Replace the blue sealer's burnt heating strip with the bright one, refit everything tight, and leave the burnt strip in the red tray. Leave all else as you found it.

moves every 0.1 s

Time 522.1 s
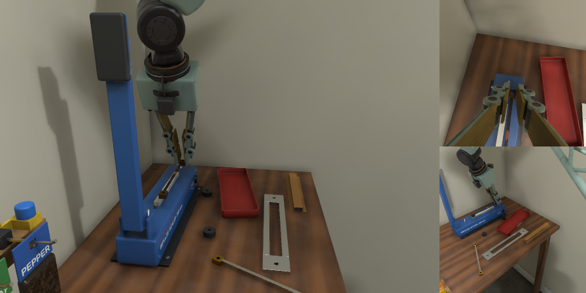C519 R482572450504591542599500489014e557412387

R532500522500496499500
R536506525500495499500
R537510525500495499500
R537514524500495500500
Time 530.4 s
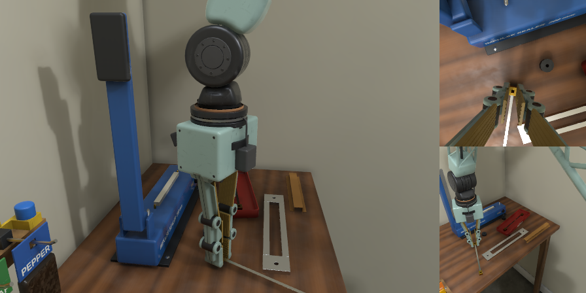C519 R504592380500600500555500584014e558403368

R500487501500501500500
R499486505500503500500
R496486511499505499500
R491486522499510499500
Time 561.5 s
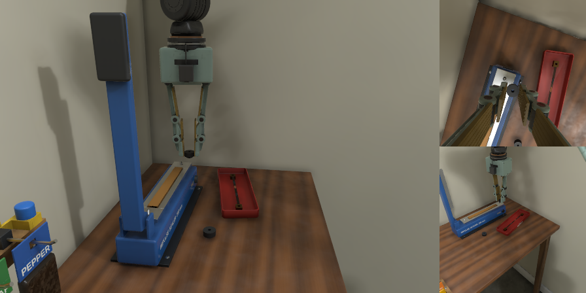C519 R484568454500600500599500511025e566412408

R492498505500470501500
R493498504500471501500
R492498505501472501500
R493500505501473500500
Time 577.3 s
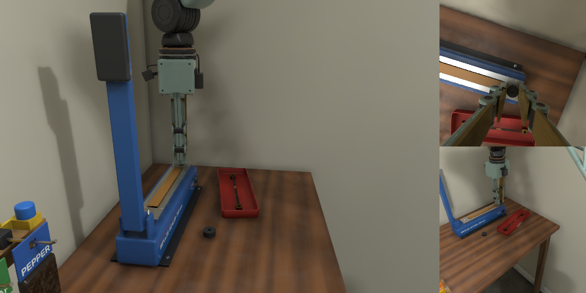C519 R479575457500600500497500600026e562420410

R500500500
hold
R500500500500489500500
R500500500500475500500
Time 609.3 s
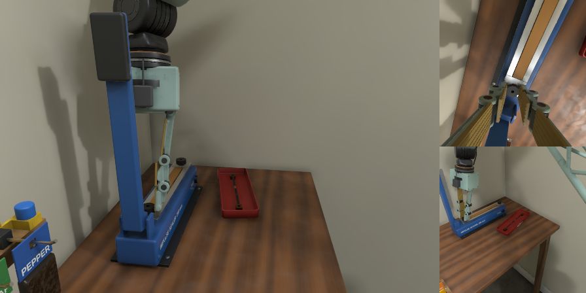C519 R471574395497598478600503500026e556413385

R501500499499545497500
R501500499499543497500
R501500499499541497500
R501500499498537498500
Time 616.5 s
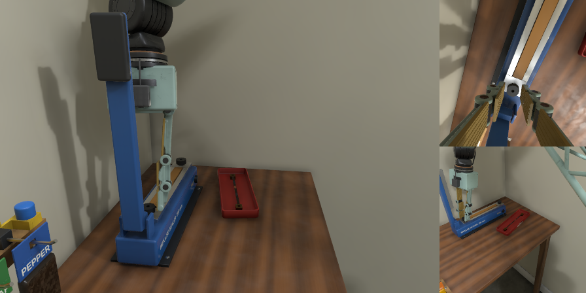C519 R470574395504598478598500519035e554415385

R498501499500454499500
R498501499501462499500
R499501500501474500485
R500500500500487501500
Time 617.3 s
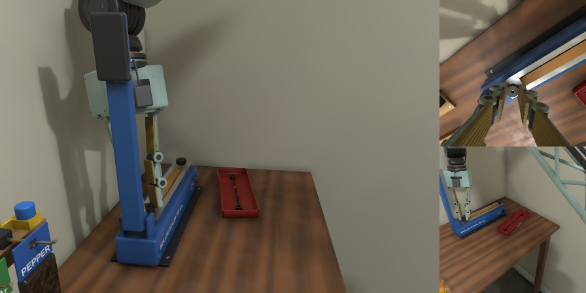C519 R470574395515597483576500565024e549422382

R500500500500506500495
R500500500500519500500
R501500500500532500500
R501500500500542500500
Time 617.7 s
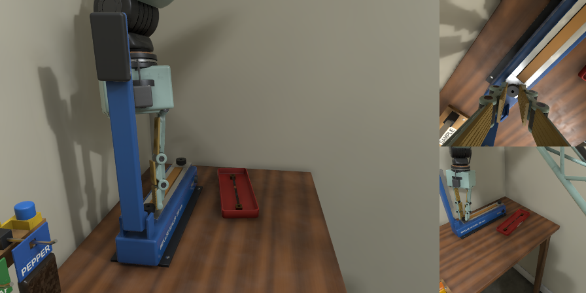C519 R470575395509598480591501542024e551419384

R502500500500547499500
R502500500500548499500
R501500499500546498500
R501500499499543497500
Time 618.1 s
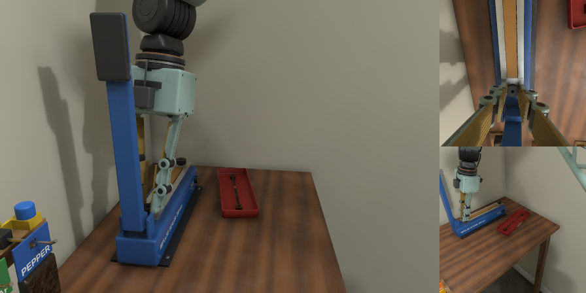C519 R471575395490597480595504470024e558409385

R501500499498541497500
R501499498498538498500
R500499498498535498500
R500499498498532498500
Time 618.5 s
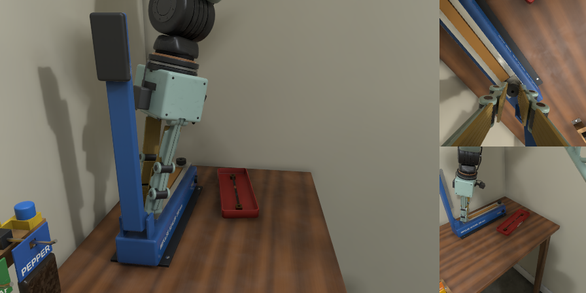C519 R471575394480597489556503417024e562403381

R500499498498531498500
R500499498498529499500
R500499498498524500500
R500499499497513500500
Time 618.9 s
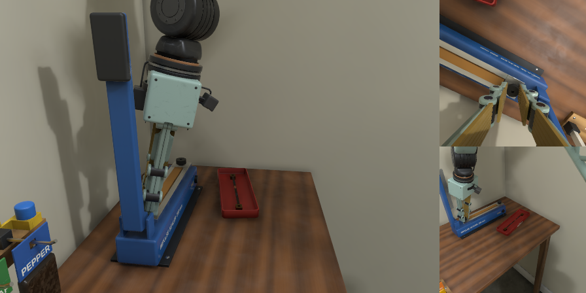C519 R472575394478597498521503402024e562401376

hold
hold
hold
R500500500500500501511
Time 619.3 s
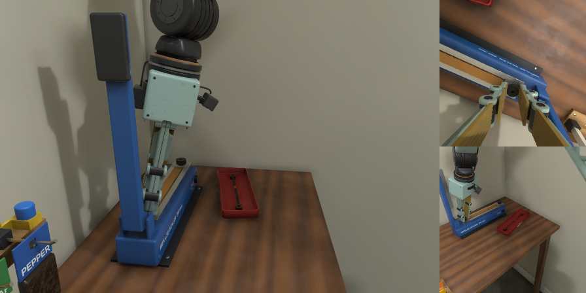C519 R472575394478597496518500402024e562401376

hold
hold
R500500500
R500500500500497499500
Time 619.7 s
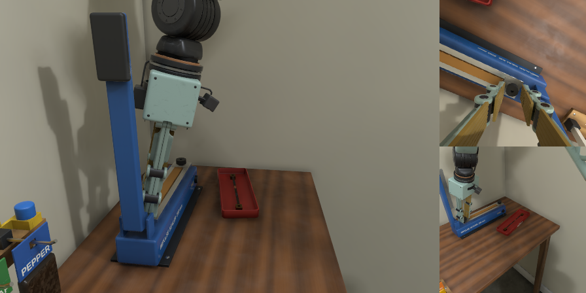C519 R471575394477597496518500402035e562401376

R500500501501487499500
R500500501501477500500
R500500501500471500500
R499500501499468500500
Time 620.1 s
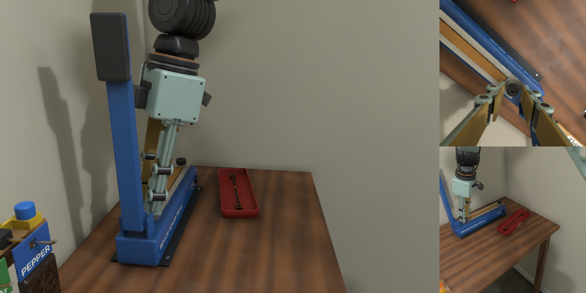C519 R471574394481598490552501415035e562402379

R499501501499467500500
R499500501499465500500
R498500501500462500500
R498501501500459499500
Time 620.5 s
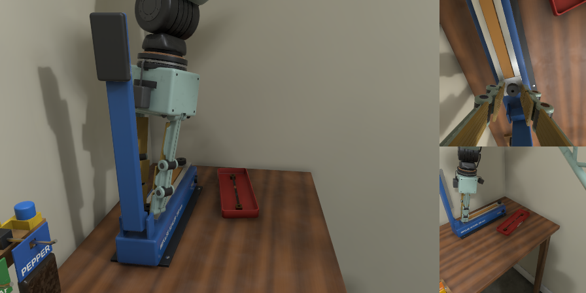C519 R471575395490598481590501456035e559407384

R498500501500455499500
R498500501500453500500
R498501499500452500500
R498501499500452500500
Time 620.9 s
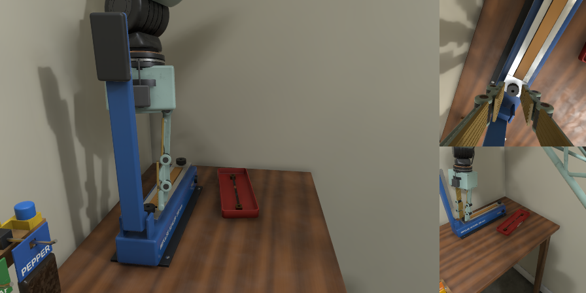C519 R470574395504598479598500517035e553416384

R498501499500457500500
R499500499500465499485
R499501499500479499500
R499501500
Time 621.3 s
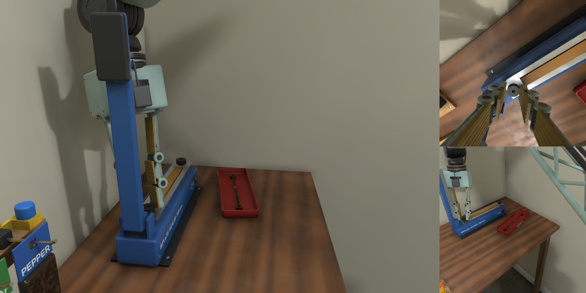C519 R469575394515597483576500565029e548422382

hold
hold
R499500500500500501500
R499500500500501501493
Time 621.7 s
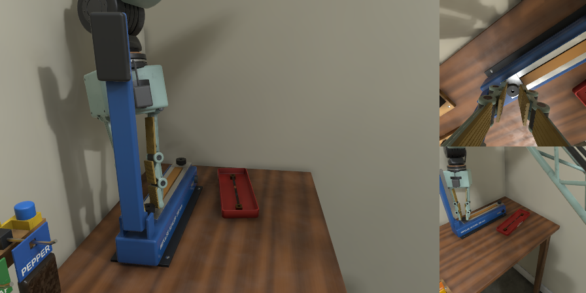C519 R470575395515597483576500565025e548422382

R500500500500511501504
R500500500500524501500
R501500500500537500500
R501500501500545500500
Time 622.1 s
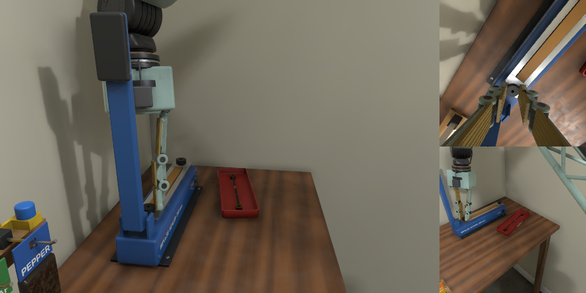C519 R470575395505598478596501528025e552418384

R501500501500549499500
R501499500500548498500
R501499499500546497500
R501499499499544497500
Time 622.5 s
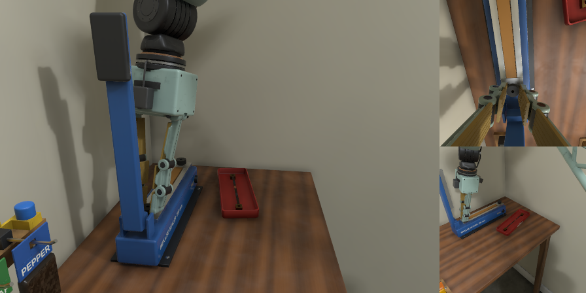C519 R471575395489597480593503464025e558409384

R501499499498541498500
R501499499498537498500
R501499498498533498500
R501499498498532498500
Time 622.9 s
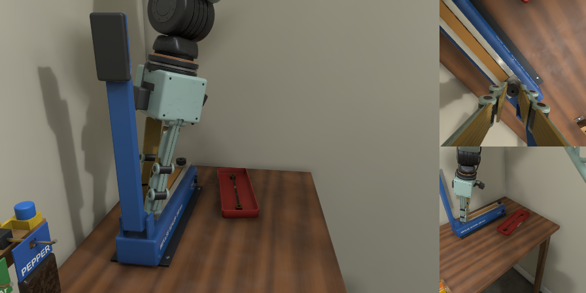C519 R471575394480597491552503415025e562403380

R501499499498530499500
R501499499498528499500
R500499499498520499510
R500499499497509500509
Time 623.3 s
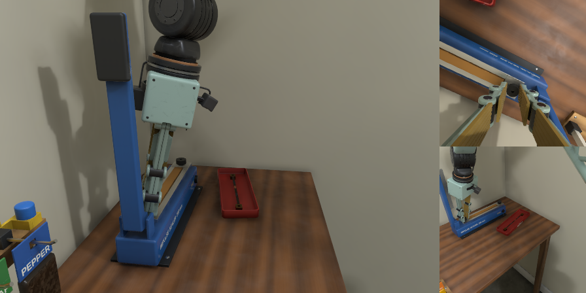C519 R471575394478598498518502402031e562401375

hold
hold
R501500500499493500500
R501500501500482500500
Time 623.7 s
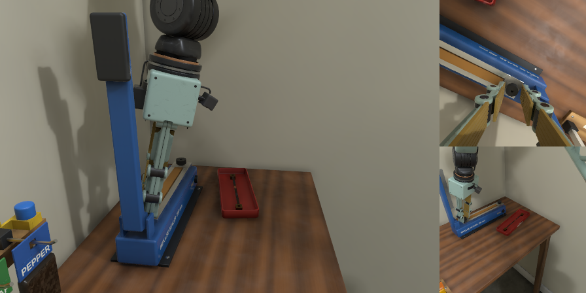C519 R472574394478597495525501403035e562401376

R500500502500474500500
R499501501499470500500
R499501501499468500500
R499500501500466500500
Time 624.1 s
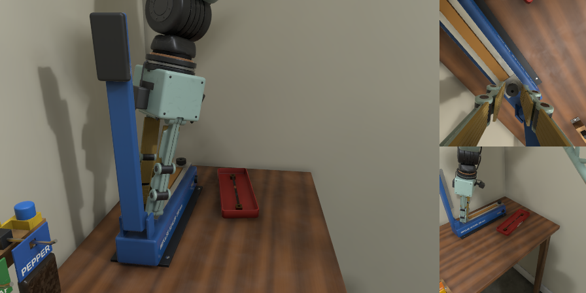C519 R471575394483598486566501425035e561404381

R499500501500463500500
R498500501500460500500
R498501501500457499500
R498500500500455499500
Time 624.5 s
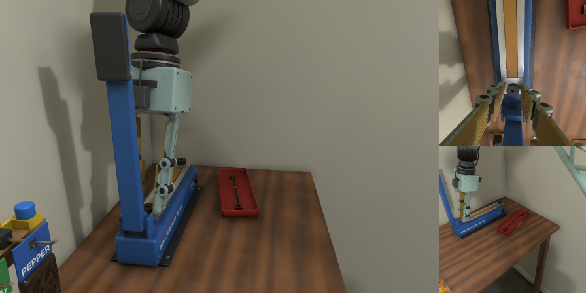C519 R471574395493598480596500471035e557410384

R498501500499453500500
R498501500499451500500
R498501499500453500500
R498501499501460500500
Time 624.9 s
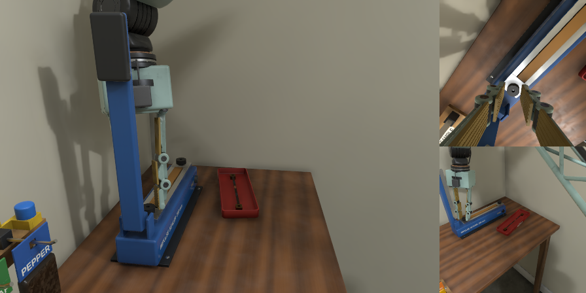C519 R470574395509597479591501542035e551419384

R499501500501471500485
R500500500500485500500
R500500499
hold
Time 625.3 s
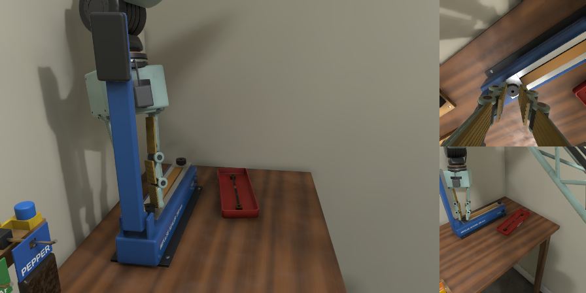C519 R470575395514598483576500565026e549422382

hold
R500500500500500500500
R500500500500504500493
R500500500500516500504
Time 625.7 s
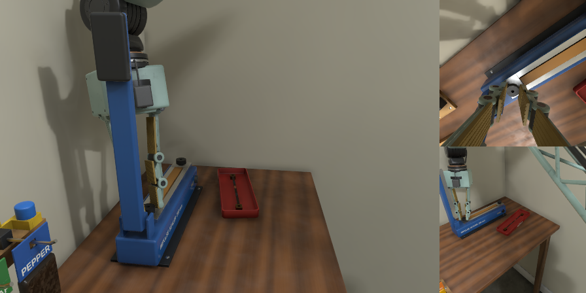C519 R470575395513598482579500561025e549422382

R501500500500529500500
R501500500500541500500
R501500500500547499500
R501500500500548498500
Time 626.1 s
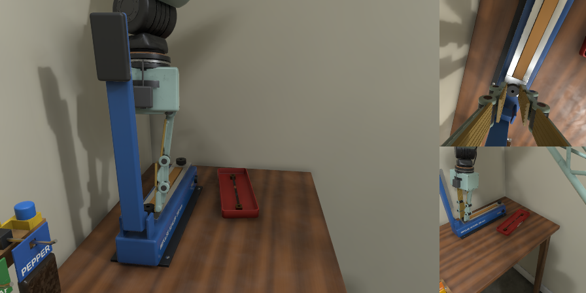C519 R470575395500598478599502510026e555414385

R501500500500546498500
R501500499499544498500
R501500499499542498500
R501500498498539497500
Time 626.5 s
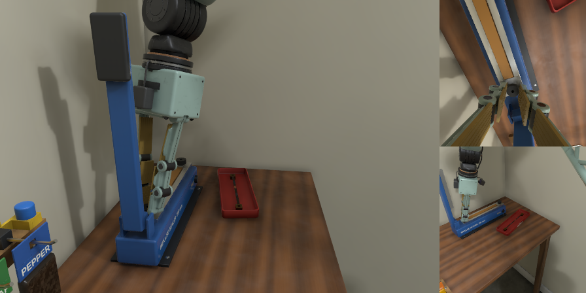C519 R471575395483597484578503437026e560406383

R500500498498535497500
R500500498498532498500
R501500498499531499500
R501500499498529499500
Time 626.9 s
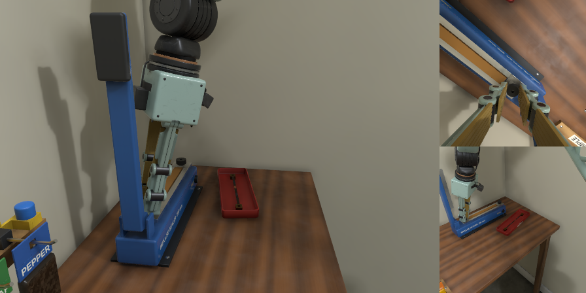C519 R471575394478597494537503407026e562402378

R500500498498526500500
R500500499498516500500
R500500499498505499500
hold
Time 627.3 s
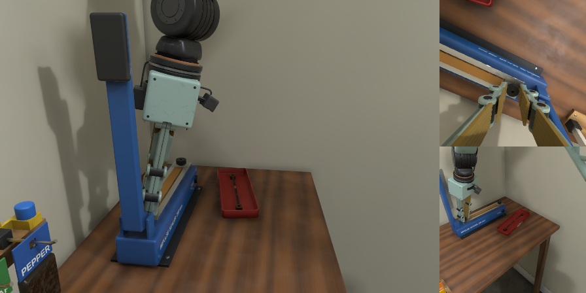C519 R471575394478597497518501402025e562401376

hold
R500500500500500500510
R500500500500500500509
hold
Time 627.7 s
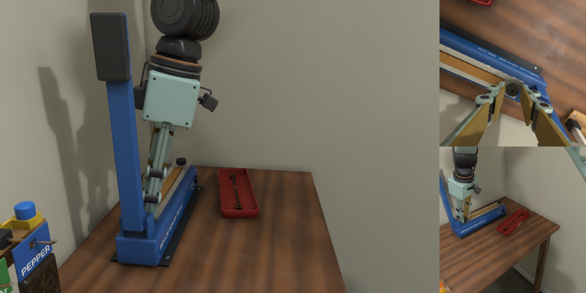C519 R471575394477597497518501402035e562401376

hold
R500500500500494500500
R500500501500483500500
R500500502500474499500
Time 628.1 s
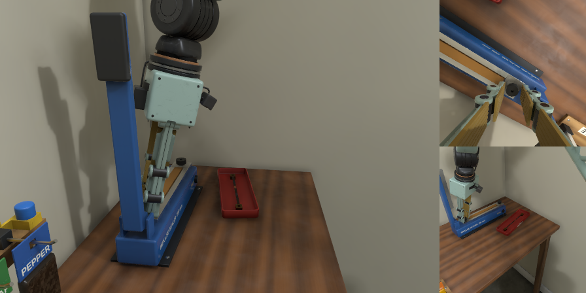C519 R471575394478597494529501404035e562401377

R500500501500469499500
R499500500499468500500
R499500501499466500500
R499500502500463500500
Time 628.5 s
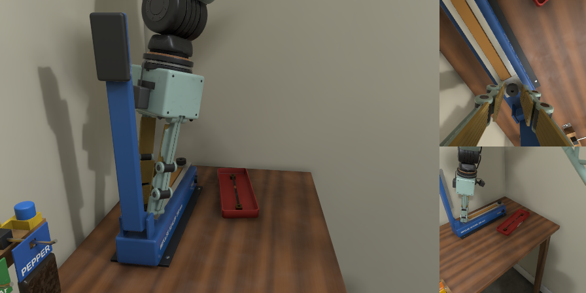C519 R471574394485598484576501435035e560405382

R498500501500460500500
R498501501499457500500
R498501501499455499500
R498501500500453500500
